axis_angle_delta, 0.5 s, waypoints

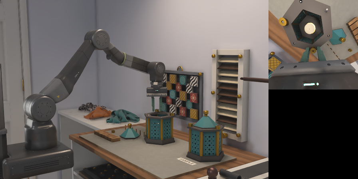R 700 -27 990, 0 -1 -100, -82 57 0, 27. Base. Camera -365 -1486 1325, 53 84 -12, 85 -53 -1

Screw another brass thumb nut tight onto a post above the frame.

position: 0.0 0.0 0.1; rotation: 0.00 0.00 1.00 64.0
base: 0.0 0.0 0.0
